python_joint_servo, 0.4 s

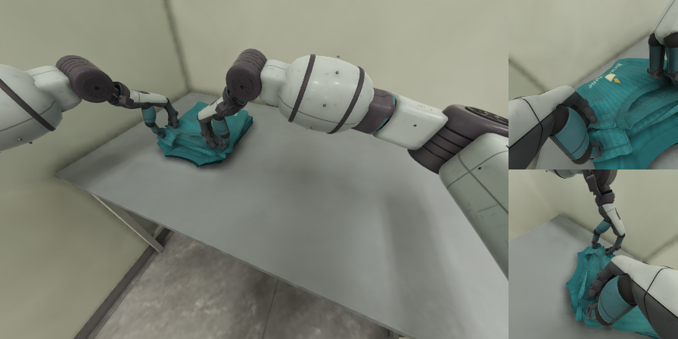R joints 118 25 -78 104 73 -65 20, 712 142 875, -1 0 -100, 51 86 -1, 14, tips 22 41 153, 30 75 155, 6 76 155. L joints 118 69 -79 105 75 -52 19, 802 351 874, 10 -4 -99, -93 35 -10, 40, tips 21 -28 153, 30 -88 155, 6 -88 154. Torso joints 273. Base. Head 2 46. Camera 260 3 1223, 70 3 -72, 4 -100 0
right.servo_j([2.062, 0.442, -1.358, 1.816, 1.279, -1.140, 0.343])
right.gripper.move(0.014)
right.move_thumb(0.022, 0.041, 0.153)
right.move_index(0.030, 0.075, 0.155)
right.move_middle(0.006, 0.076, 0.155)
left.servo_j([2.051, 1.210, -1.374, 1.837, 1.310, -0.913, 0.334])
left.gripper.move(0.040)
left.move_thumb(0.021, -0.028, 0.153)
left.move_index(0.030, -0.088, 0.155)
left.move_middle(0.006, -0.088, 0.154)
torso.move(0.273)
base.move(0.000, 0.000, 0.000)
head.move(0.039, 0.800)

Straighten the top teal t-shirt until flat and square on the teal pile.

right.servo_j([2.058, 0.458, -1.356, 1.837, 1.279, -1.143, 0.347])
right.move_middle(0.007, 0.075, 0.154)
left.servo_j([2.047, 1.203, -1.375, 1.829, 1.304, -0.909, 0.335])
left.move_thumb(0.021, -0.028, 0.154)
left.move_index(0.030, -0.089, 0.155)
